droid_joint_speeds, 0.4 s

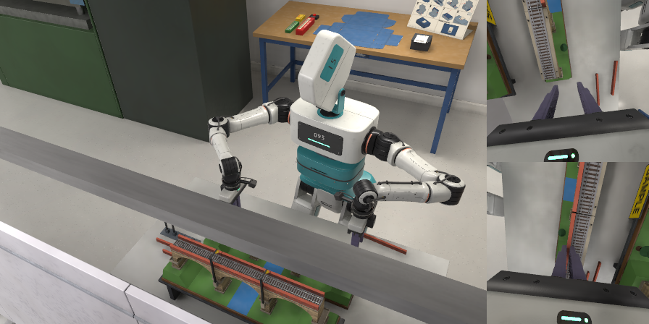R joints 94 28 -85 80 -87 97 -47, 526 -139 184, -1 1 -100, 99 17 0, 7. L joints 104 64 -88 108 101 -102 -36, 420 320 223, 0 0 -100, -99 -17 0, 48. Torso joints 353. Base. Camera 1363 680 1444, -57 -51 -64, -62 78 -8

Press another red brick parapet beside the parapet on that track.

[0.00, 0.00, 0.00, 0.00, 0.00, 0.00, 0.00, 0.83, 0.00, 0.00, 0.00, 0.00, 0.00, 0.00, 0.00, 0.63, 0.000, 0.000, 0.000, 0.000]
